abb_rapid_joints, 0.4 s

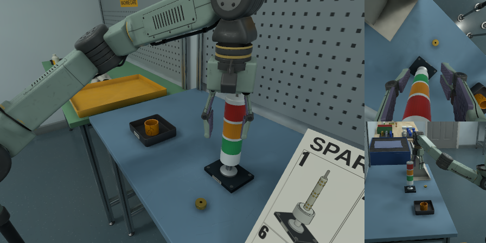R joints -31 118 79 79 64 105 70, 743 -129 196, 1 1 -100, -83 56 0, 61. Torso joints 603. Base. Camera 536 -465 429, 27 83 -49, 95 -32 -2
MoveAbsJ [-30.6,117.9,79.3,78.7,64.4,104.7,69.8], vmax, fine, tool0;
g_MoveTo 61.4;
Set_torso [603.1];
Set_base [0.0,0.0,0.0];

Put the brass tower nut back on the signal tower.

MoveAbsJ [-33.1,117.1,79.4,86.5,63.1,101.1,31.8], vmax, fine, tool0;
g_MoveTo 49.1;
Set_torso [602.3];
Set_base [-0.1,0.0,0.0];
